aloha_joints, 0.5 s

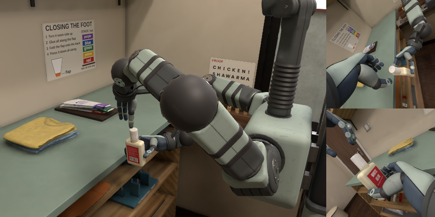R joints 99 27 50 126 -39 41 -18, 439 102 862, 2 99 -12, 100 -2 1, 53, tips 13 7 105, 18 72 106, 3 73 105, -11 72 102. L joints 160 45 46 112 35 -37 -55, 443 137 983, -2 -8 -100, -62 78 -5, 39, tips 13 -13 104, 18 -66 105, 3 -65 105, -11 -66 102. Torso joints 536. Base. Camera 15 841 1331, 39 -85 -35, -90 -43 4
[2.794, 0.777, 0.801, 1.953, 0.607, -0.637, -0.967, 0.49, 0.013, -0.013, 0.104, 0.018, -0.066, 0.105, 0.003, -0.065, 0.105, -0.011, -0.066, 0.102, 1.734, 0.475, 0.874, 2.202, -0.681, 0.707, -0.306, 0.66, 0.013, 0.007, 0.105, 0.018, 0.072, 0.106, 0.003, 0.073, 0.105, -0.011, 0.072, 0.102, 0.536, 0.000, 0.000, 0.000]

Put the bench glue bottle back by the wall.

[2.795, 0.773, 0.837, 1.916, 0.648, -0.676, -0.978, 0.49, 0.013, -0.013, 0.104, 0.018, -0.065, 0.105, 0.004, -0.065, 0.105, -0.011, -0.066, 0.102, 2.087, 0.871, 0.618, 2.213, -0.439, 0.106, -0.387, 0.48, 0.013, 0.021, 0.103, 0.018, 0.063, 0.105, 0.003, 0.068, 0.105, -0.011, 0.070, 0.102, 0.537, 0.000, 0.000, 0.000]
